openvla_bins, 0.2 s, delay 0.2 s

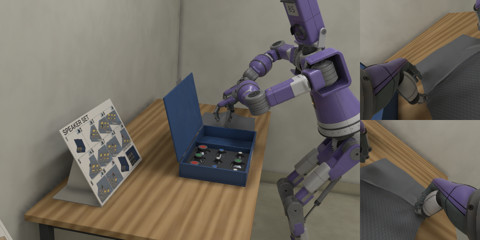R 284 -74 2449, -4 95 32, -97 -12 20, 0, tips 15 36 125, 20 50 125, 4 52 126, -12 47 121. L 235 -7 2253, -4 95 32, 97 11 -20, 42, tips 15 -18 124, 21 -76 125, 4 -75 126, -12 -76 122. Base. Camera 771, 4 -95 -32

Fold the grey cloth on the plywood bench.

128 128 128 128 128 128 0 128 128 128 128 128 128 128 128 128 128 128 128 128 128 128 128 128 128 112 128 128 128 128 128 128 128 128 128 128 128 128 128 128 128
